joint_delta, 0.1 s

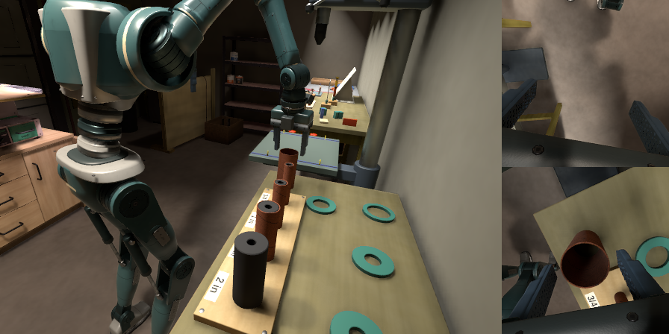R joints 137 10 135 124 69 31 -113, 307 -451 130, 14 1 -99, 14 -99 1, 72. L joints 97 27 -83 120 -80 96 -86, 334 54 241, 0 0 -100, 0 100 0, 110. Torso joints 465. Base. Camera -367 -781 408, 74 52 -43, 59 -80 6

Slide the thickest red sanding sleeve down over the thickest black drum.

R485539530493534459461499 B500500500
